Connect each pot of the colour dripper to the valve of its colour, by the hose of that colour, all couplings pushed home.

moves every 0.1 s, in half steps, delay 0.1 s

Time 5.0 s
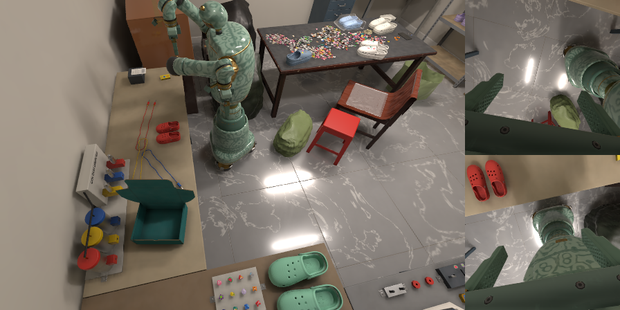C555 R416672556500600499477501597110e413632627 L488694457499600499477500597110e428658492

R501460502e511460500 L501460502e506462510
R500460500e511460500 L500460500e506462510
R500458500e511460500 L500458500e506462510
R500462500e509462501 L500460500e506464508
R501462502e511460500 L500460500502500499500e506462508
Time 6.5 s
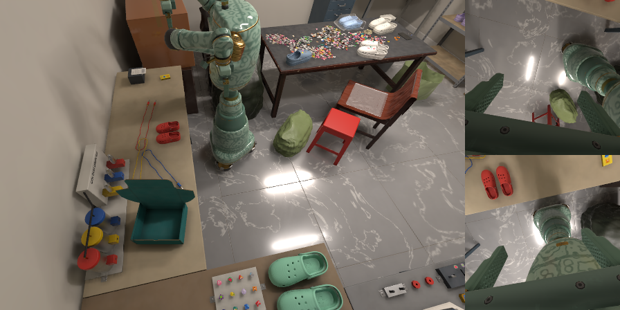C555 R415643556500600499477501597110e419602627 L488665457501600500477500597110e431630498

R500496500500500500500
hold
hold
hold
hold
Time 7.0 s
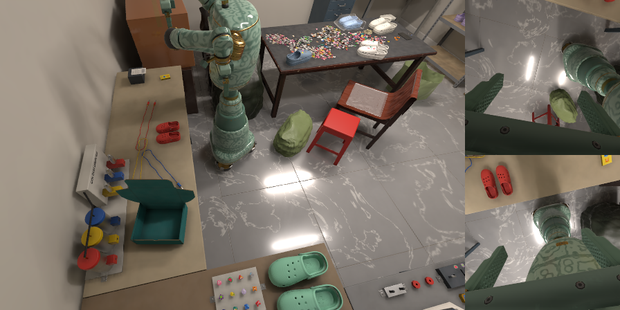C555 R415643556500600500477501597110e419602627 L488664457501600500477500597110e431630498

hold
R504500498497500499500
R508502494496502495500
R513502490492504492500e498502505
R518502486489504489500e498500510
R525500483485506485500e494502511
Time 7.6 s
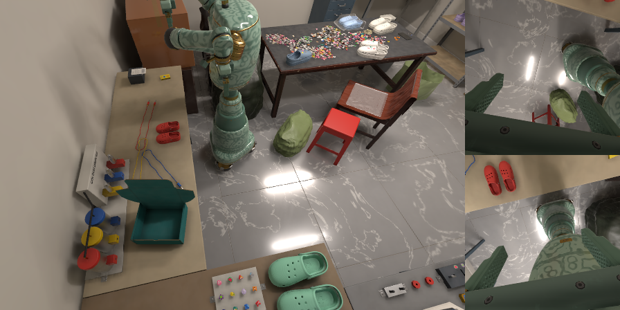C555 R417643554505600494480507598110e418602628 L488664457501600500477500597110e431630498

R532498478483508479500e490506513
R539496473479512476500e489508515
R544492471477514471500e488510518
R552486468475518465500e486510519
R556476464474522459500e485512521
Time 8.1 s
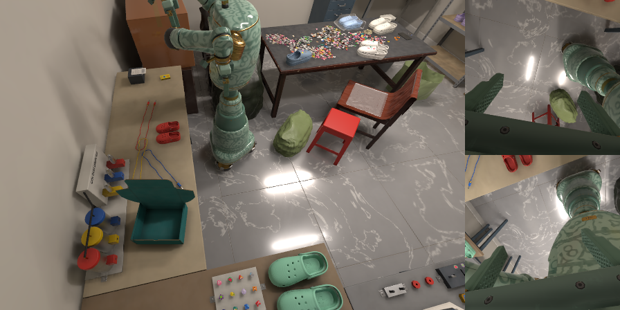C555 R428642546527593473496529596110e415604632 L488664457501600500477500597110e431630498

R560464462475526450500e485512521
R559452460476532443500e482516525
R555438460478538436500e481516527
R547424463480540426500e482518529
R536412466483544418500e482520529
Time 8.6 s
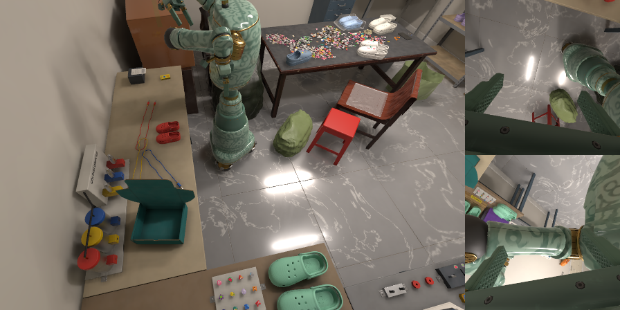C555 R443628536556560443543537582110e411608638 L488664457501600500477500597110e431630498

R519404468489546411500e481524532
R499400472494548403500e481524532
R476404478500550396500e481524534
R452412483505550392500e482526535
R428428489510548388500e483528533
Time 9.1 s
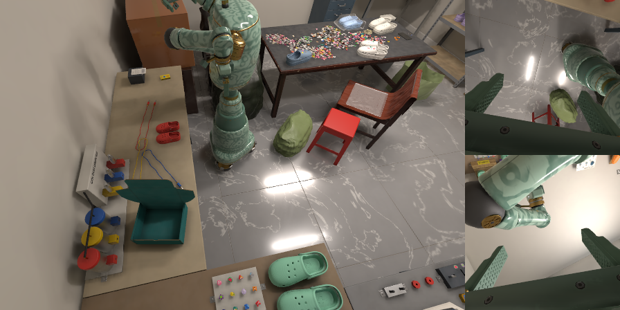C555 R440603529553505415583477550110e407613646 L488664457501600500477500597110e431630498

R409452494515548384500e485528532
R397480502518548382500
R392510510522546381500
R394540520525546382500e488530533
R400570531528548385500
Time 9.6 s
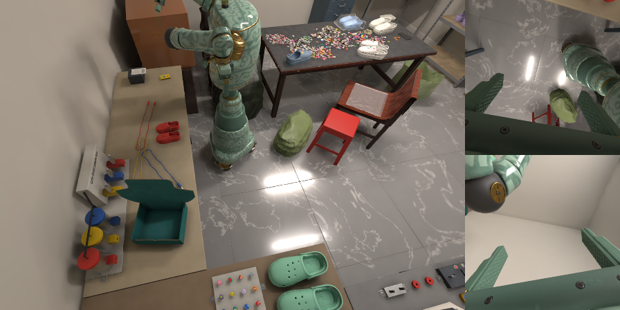C555 R413600530504489401524404512110e404620655 L488664457501600500477500597110e431630498

R415596541530548390500e493526535
R433614552532546394500e496524532
R452626563535546401500e496524528
R474632573538546409500e499520529
R493632583541546416500e500518530
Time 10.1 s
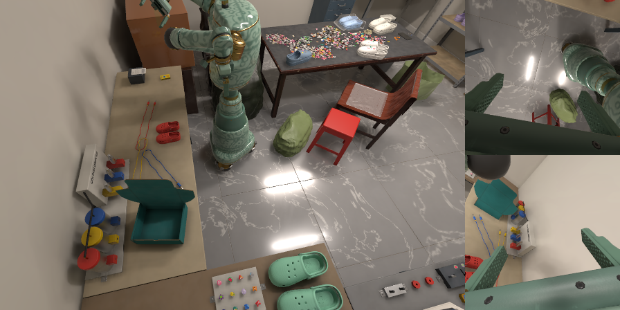C555 R397631545471532410434425495110e403627664 L488664457501600500477500597110e431630498

R510626591543544426500e500518526
R523616597544540434500e500518522
R532602599544536443500e503514523
R539590601543532452500e503516523
R542576597543530458500e501514519
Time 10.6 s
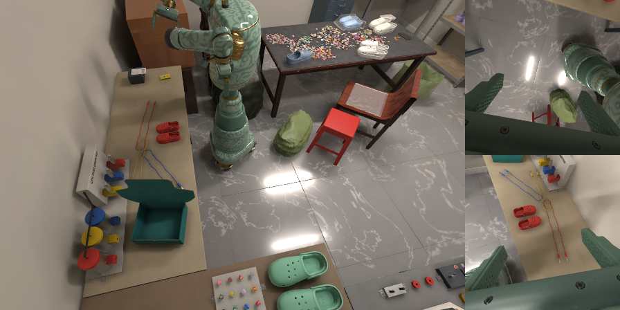C555 R403661570477578442403476507110e403633671 L488664457501600500477500597110e431630498

R541560593540526466500e502514514
R540548585536520472500e504510514
R537538578534518477500e503508512
R531530569531514481500e502508510
R524522559526510485500e502508510
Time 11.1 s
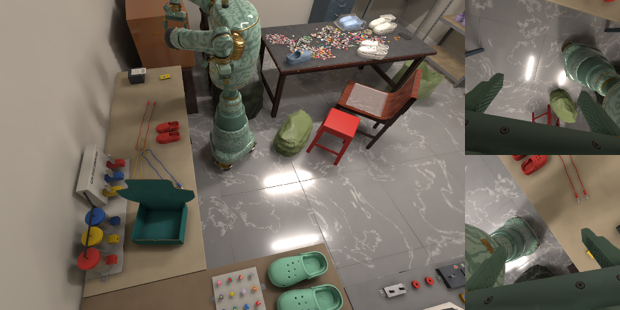C555 R413673592491596472402497521110e404636676 L488664457501600500477500597110e431630498

R522516547521508489500e502504504
R517512536517506493500e502502504
R511508528511504495500e503502501
R508504518507502497500e502502504
R504502509504502498500
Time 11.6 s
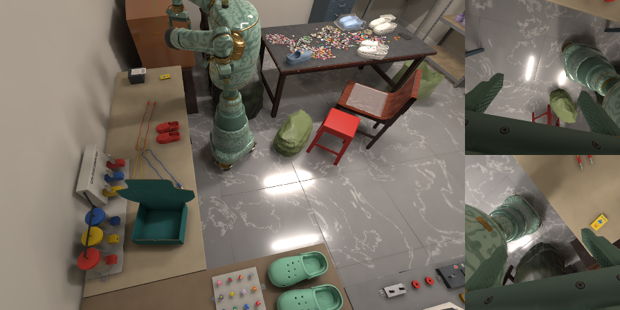C555 R417677601496599486404500526110e405637678 L488664457501600500477500597110e431630498

R501500502
hold
hold
hold
B501503503
B503509511
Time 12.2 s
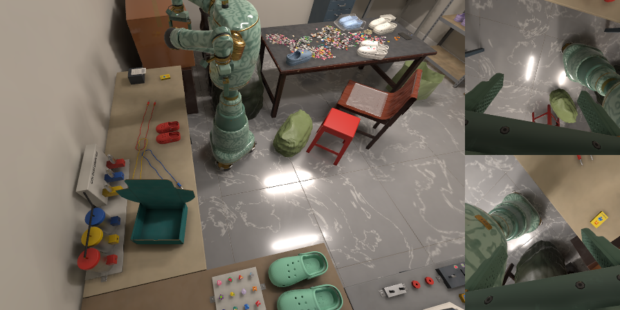C555 R417677601496599486404500527110e404637677 L488664457501600500477500597110e432630498

B507518521
B510528532
B513537543
B515544552
B517551559
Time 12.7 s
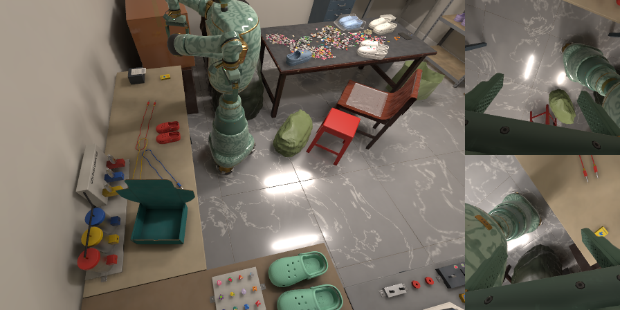C555 R414677578498599486401500516110e392637647 L501664442501600500466501594110e442630473

B518557565
B520561570
B520564574
B520566576
B520566576
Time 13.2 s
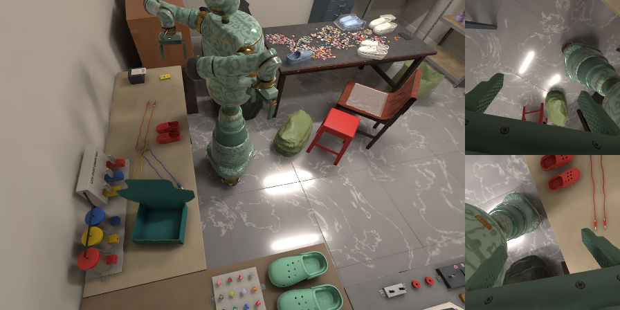C555 R418677523502599486401500490110e379637583 L537664415501600500443500582110e474630428

B520564574
B520561571
B519557566
B517552560
B515545552
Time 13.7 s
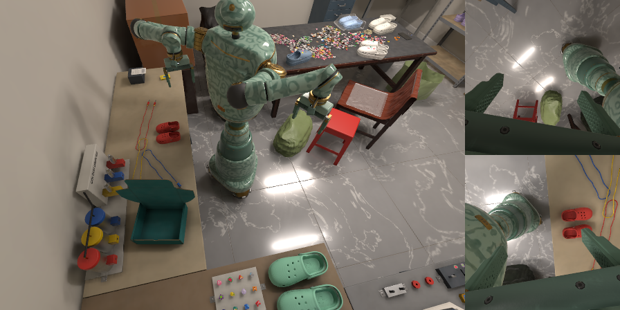C555 R438677470505599487407500464110e384637520 L581664397500600500424500565110e515630394

B513537543
B510529534
B507520524
B504511513
hold
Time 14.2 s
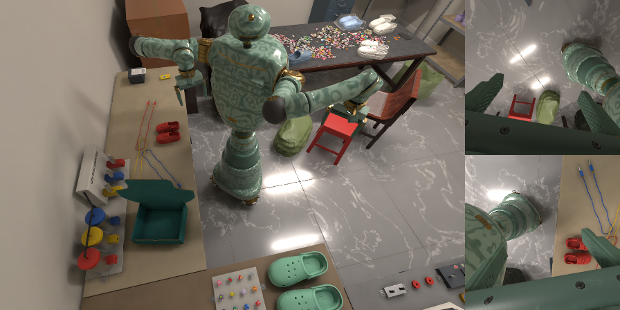C555 R453677447507599488412500452110e391637493 L604665392500600501416500554110e535630383

B502500502
B504500504
B507500507
B509501509
B511501512
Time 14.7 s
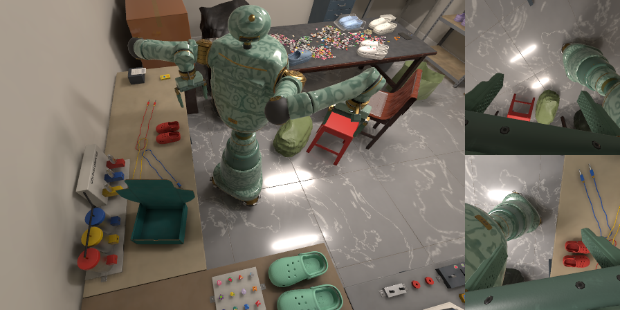C555 R452677444507599488413500450110e389637488 L605664393500600500415500552110e536630381

B513502514
B515502516
B517502518
B519502521
B520503523
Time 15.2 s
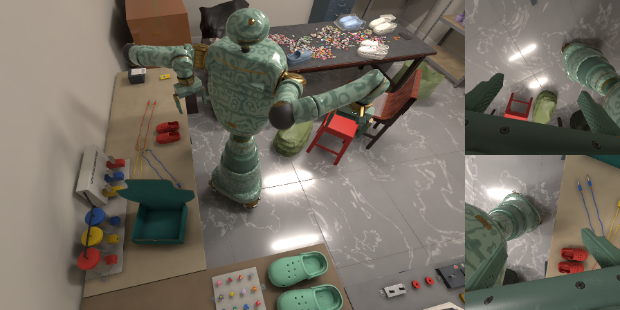C555 R452677433508599488416500445110e386637472 L607664391500600500412500547110e539630375

B522503524
B524503526
B525503528
B526504529
B528504531
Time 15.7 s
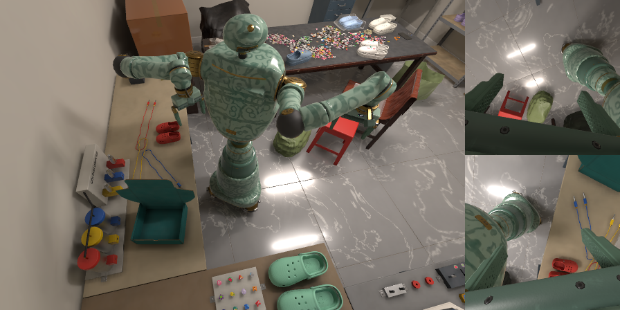C555 R453677415509599489422500437110e384637447 L611664388500600500408500538110e546630365

B529504532
B530504533
B530504533
B531504534
B532504535
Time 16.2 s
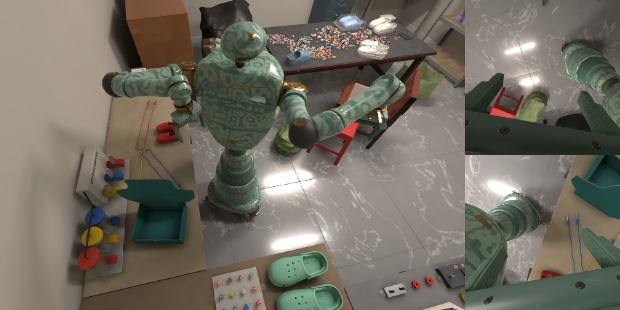C555 R456677393510599490430500428110e384637415 L617664385500600500404500527110e555630355

B532505536
B532505536
B532504535
B532504535
B532505535
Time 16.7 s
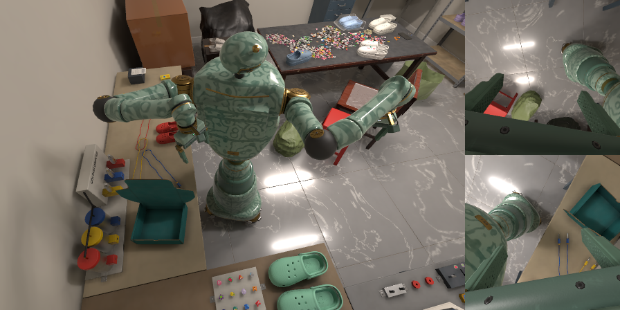C555 R463677369511599492440500420110e388637382 L624664383500600500401500514110e566630345

B532505535
B531504534
B530504533
B529504532
B528504531
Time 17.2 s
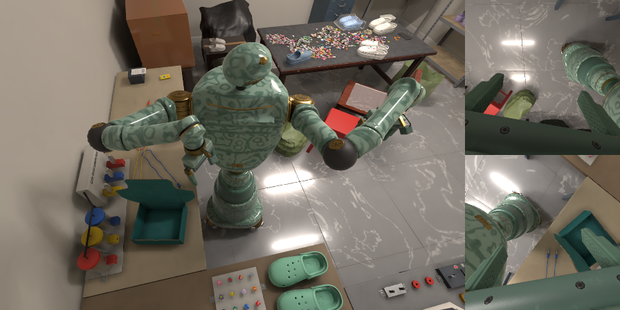C555 R473677347512599493451500413110e397637351 L630664382500600501400500501110e578630337

B527504530
B526503529
B525503527
B523503525
B521503523
